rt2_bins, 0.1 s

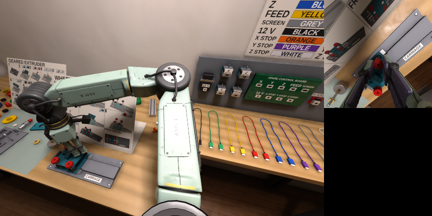R 426 408 75, 0 0 -100, -73 -69 0, 22. Base. Camera 238 21 523, 73 18 -65, 24 -97 0

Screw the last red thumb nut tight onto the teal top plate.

0 128 128 128 128 129 133 186 128 128 128
